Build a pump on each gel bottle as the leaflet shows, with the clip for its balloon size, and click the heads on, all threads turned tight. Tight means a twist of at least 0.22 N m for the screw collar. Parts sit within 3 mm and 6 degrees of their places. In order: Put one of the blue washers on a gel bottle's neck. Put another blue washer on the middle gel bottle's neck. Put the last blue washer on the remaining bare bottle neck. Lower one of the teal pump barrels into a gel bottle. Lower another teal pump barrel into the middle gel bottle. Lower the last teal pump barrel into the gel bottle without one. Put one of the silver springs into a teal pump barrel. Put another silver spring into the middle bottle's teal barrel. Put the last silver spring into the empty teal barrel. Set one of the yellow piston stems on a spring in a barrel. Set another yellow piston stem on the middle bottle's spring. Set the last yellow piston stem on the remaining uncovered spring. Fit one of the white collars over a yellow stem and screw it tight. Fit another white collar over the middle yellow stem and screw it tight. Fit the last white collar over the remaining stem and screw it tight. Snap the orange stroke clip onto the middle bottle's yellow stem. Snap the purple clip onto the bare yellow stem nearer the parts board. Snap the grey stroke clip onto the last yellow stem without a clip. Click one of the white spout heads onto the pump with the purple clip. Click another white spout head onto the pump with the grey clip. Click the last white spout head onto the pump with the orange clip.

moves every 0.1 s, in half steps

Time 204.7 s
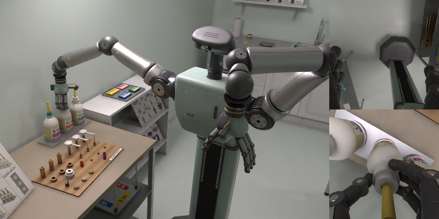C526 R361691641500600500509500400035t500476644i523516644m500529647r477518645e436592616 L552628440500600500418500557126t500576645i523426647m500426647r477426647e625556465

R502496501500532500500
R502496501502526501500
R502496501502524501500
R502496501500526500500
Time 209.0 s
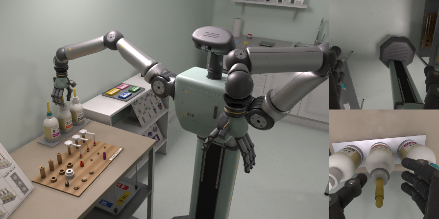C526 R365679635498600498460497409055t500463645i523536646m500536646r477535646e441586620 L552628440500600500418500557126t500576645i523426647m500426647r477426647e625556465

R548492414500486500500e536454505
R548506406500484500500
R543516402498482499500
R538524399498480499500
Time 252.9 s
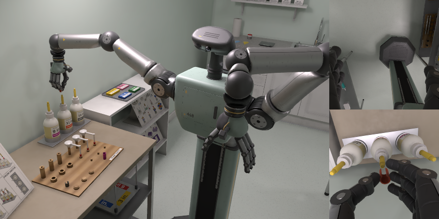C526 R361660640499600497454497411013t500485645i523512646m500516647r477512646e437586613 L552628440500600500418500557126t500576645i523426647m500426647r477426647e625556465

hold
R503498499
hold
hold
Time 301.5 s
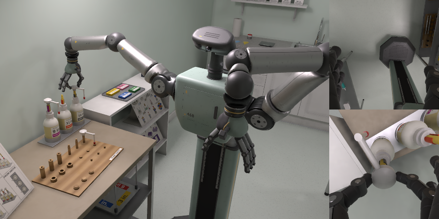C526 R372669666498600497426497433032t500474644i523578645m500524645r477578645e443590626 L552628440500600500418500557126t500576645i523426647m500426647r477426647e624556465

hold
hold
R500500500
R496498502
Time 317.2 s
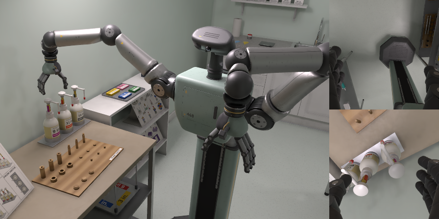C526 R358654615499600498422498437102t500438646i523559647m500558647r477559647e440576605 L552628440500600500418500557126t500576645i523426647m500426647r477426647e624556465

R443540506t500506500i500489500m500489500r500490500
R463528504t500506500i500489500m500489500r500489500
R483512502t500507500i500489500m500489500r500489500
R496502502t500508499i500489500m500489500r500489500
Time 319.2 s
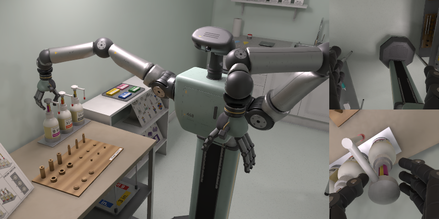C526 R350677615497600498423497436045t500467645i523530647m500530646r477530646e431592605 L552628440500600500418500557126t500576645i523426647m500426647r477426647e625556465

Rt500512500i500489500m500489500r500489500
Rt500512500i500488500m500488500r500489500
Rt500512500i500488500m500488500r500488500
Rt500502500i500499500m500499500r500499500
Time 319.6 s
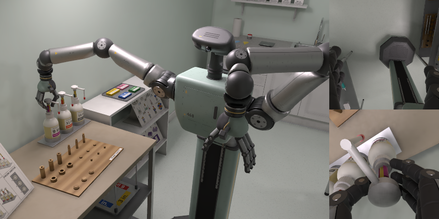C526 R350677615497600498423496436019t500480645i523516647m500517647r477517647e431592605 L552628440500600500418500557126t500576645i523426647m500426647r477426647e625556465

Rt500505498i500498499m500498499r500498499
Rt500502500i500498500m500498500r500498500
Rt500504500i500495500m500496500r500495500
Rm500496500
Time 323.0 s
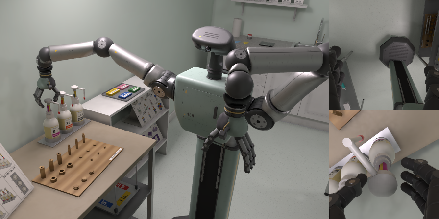C526 R350672615497600497420496440053t500464645i523535647m500535646r477535646e431591605 L552628440500600500418500557126t500576645i523426647m500426647r477426647e625556465

R503432502500500500500
R505434503
R510444515
R518454536
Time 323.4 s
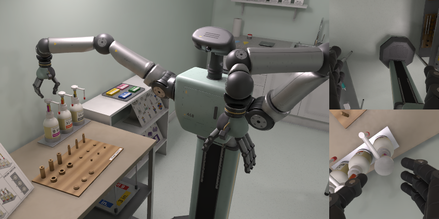C526 R351658617497600498420496440053t500464645i523535647m500535646r477535646e432586601 L552628439500600500418500557126t500576645i523426647m500426647r477426647e625556465

R527468560
R537486580500498500500
R540504582
R538514573
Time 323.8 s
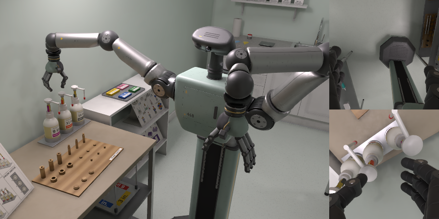C526 R358657634496600497421496439053t500464645i523535647m500535646r477535646e437584609 L552628440500600500418500557126t500576645i523426647m500426647r477426647e625556465

R530516555
R520512533
R510506518
R505500507
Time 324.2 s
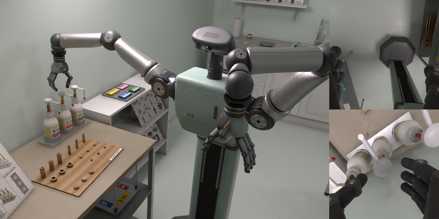C526 R361660640497600497421496439053t500464645i523535647m500535646r477535646e439585614 L552628440500600500418500557126t500576645i523426647m500426647r477426647e624556465

hold
hold
hold
hold
R504510500
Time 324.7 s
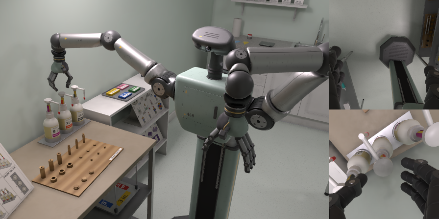C526 R361660640497600498421496439053t500464645i523535647m500535646r477535646e439585614 L552628440500600500418500557126t500576645i523426647m500426647r477426647e625556465

R504526500
R504544500
R504556500501500498500e498518515
R503558499
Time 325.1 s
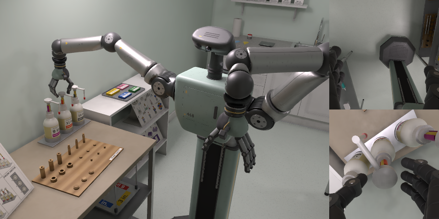C526 R361671641498600498421497439053t500464645i523535647m500535646r477535646e439588618 L552628440500600500418500557126t500576645i523426647m500426647r477426647e624556465

R503554499t500502500i500498500m500498500r500498500
R503540499t500505500i500495500m500495500r500495500
R504528500t500508500i500492500m500492500r500492500
R504512500t500511500i500489500m500490500r500490500
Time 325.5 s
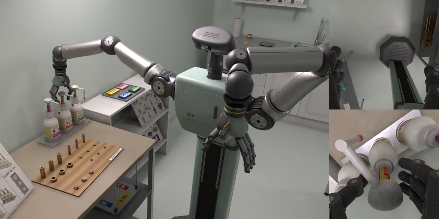C526 R361679640498600498421497439043t500468645i523529647m500529647r477529647e438592620 L552628440500600500418500557126t500576645i523426647m500426647r477426647e625556465

Rt500512500i500488500m500488500r500488500
Rt500512500i500488500m500488500r500488500
Rt500512500i500489500m500489500r500488500
Rt500503500i500498500m500499500r500499500
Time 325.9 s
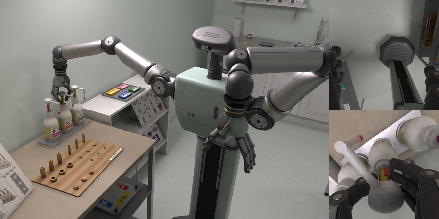C526 R361679640498600498421497439016t500482645i523516647m500516647r477516647e438593621 L552628440500600500418500557126t500576645i523426647m500426647r477426647e625556465

Rt500505498i500497499m500498499r500498499
Rt500502500i500497500m500497500r500497500
Rt500501500i500499500m500499500r500499500
Rt500503499i500499499m500498499r500499499
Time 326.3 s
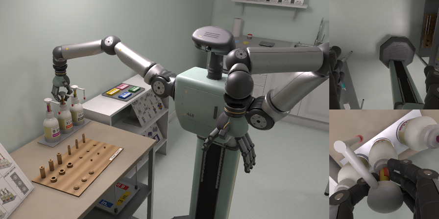C526 R361679640498600498421497439015t500483645i523514647m500516647r477514646e438593621 L552628440500600500418500557126t500576645i523426647m500426647r477426647e625556465

Rm500499499r500500499
Rt500504499i500499500m500498500r500499500
Rm500497499
Rr500499500
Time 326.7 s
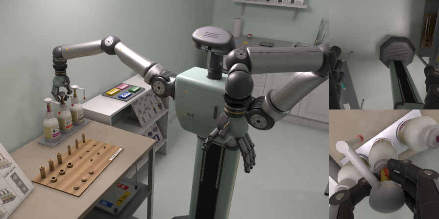C526 R361679640498600498421497439014t500485644i523514646m500516647r477514646e438593621 L552628440500600500418500557126t500576645i523426647m500426647r477426647e625556465

Ri500499500m500496499
hold
R504496500499502502500
R504498500499508502500r500499500
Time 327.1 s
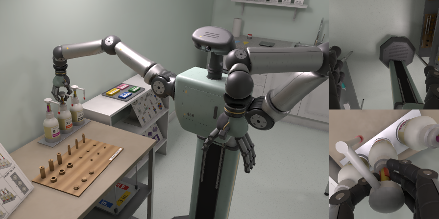C526 R361679640497600498420496440014t500485644i523513646m500516647r477513646e438592621 L552628440500600500418500557126t500576645i523426647m500426647r477426647e625556465

R504498500500514500500
R503498499500520500500
R502498501500524500500
R503498502500520500500
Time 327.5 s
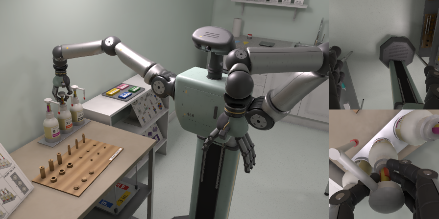C526 R361679640497600498412497453014t500485644i523513646m500516647r477513646e438594622 L552628440500600500418500557126t500576645i523426647m500426647r477426647e625556465

R504496500500514500500
R504496500500508500500
R503498499
hold
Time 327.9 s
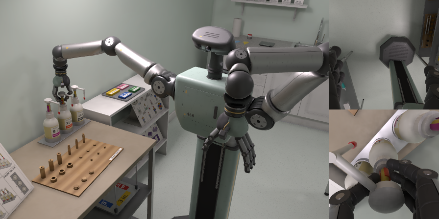C526 R361679640497600499409497458014t500485644i523513646m500516647r477513646e438594622 L552628440500600500418500557126t500576645i523426647m500426647r477426647e625556465

hold
hold
R504498500500490500500
R503498502500480500500m500497499
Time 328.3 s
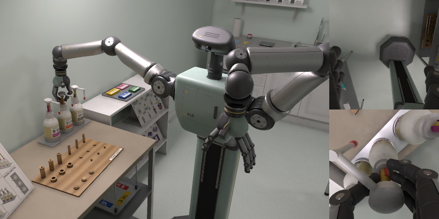C526 R361679640497600498412497453014t500485644i523513646m500516647r477513646e438594622 L552628440500600500418500557126t500576645i523426647m500426647r477426647e625556465

R503496502500486500500t500501500m500499500
Rt500499500m500501500
R503498499i500501500r500501500
Rt500499500i500502500m500501500r500502500
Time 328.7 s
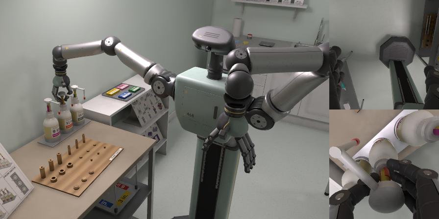C526 R361679640497600498414497450016t500484644i523513646m500517647r477513646e438593621 L552628440500600500418500557126t500576645i523426647m500426647r477426647e625556465

Rt500498500m500501500
Rt500497500i500504500m500503500r500504500
Rt500493500i500508500m500506500r500508500
Rt500490500i500511500m500509499r500511500
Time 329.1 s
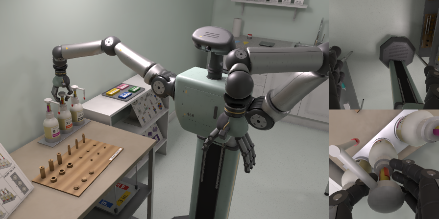C526 R361679640497600498414497450024t500479645i523519646m500521647r477519646e438593621 L552628440500600500418500557126t500576645i523426647m500426647r477426647e625556465

Rt500488501i500512501m500511500r500513501
Rt500487501i500513501m500512500r500513501
Rt500489500i500510500m500509500r500510500
Ri500507500
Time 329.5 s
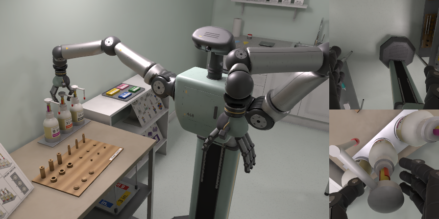C526 R361679640497600498414497450049t500466645i523533647m500534647r477533646e438593621 L552628440500600500418500557126t500576645i523426647m500426647r477426647e625556465

Rr500503500
hold
hold
R504494500r500501500
R504484500
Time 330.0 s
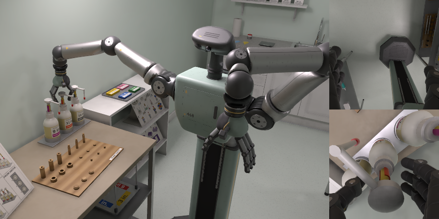C526 R361679640497600498414497450054t500464645i523535647m500535647r477535647e438593621 L552628440500600500418500557126t500576645i523426647m500426647r477426647e625556465

R504468500
R504442500
R504422500
R504418498
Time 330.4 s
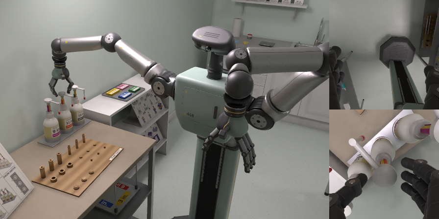C526 R361666640497600498414497450054t500463645i523535647m500535647r477535647e439588618 L552628440500600500418500557126t500576645i523426647m500426647r477426647e625556465

R506428490t500498500i500502500m500502500r500502500
R515440462t500495500i500505500m500505500r500505500
R524450435t500491500i500508500m500508500r500508500
R532466414t500489500i500511500m500510500r500510500
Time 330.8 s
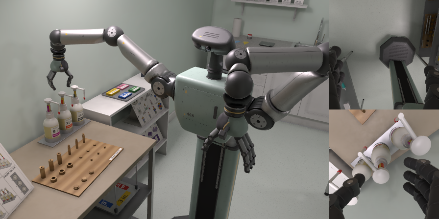C526 R364654630497600499414497450065t500458645i523541647m500541647r477541647e442579614 L552628440500600500418500557126t500576645i523426647m500426647r477426647e625556465

R535484400t500488500i500512500m500511500r500511500
R534496395t500489500i500511500m500511500r500511500e530476513
R532504398
R532504405r500504500
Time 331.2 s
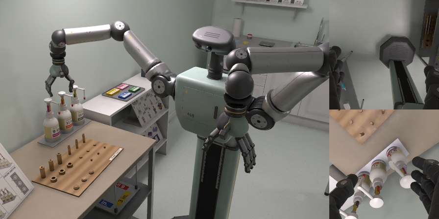C526 R371654607497600499414497450087t500447645i523552647m500552647r477552647e449574617 L552628440500600500418500557126t500576645i523426647m500426647r477426647e624556465

R529502415e513488498
R522498439e511482490
R517496463e507488492
R509496484e502498497
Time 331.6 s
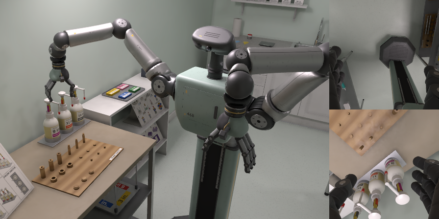C526 R375654595497600499414497450089t500446645i523553647m500553647r477553647e451571616 L552628439500600500418500557126t500576645i523426647m500426647r477426647e625556465

Re500502500
R502498501
hold
R504498500499498502500
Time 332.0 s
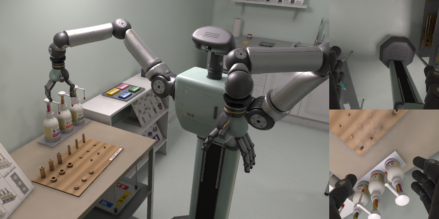C526 R375654595497600498414497450089t500446645i523553647m500553647r477553647e451571616 L552628440500600500418500557126t500576645i523426647m500426647r477426647e624556465

Rt500496501i500508500m500503501r500508500
Rt500490502i500525496m500510501r500520498
Rt500486501i500536491m500516500r500537491
Rt500483499i500535486m500517499r500537486
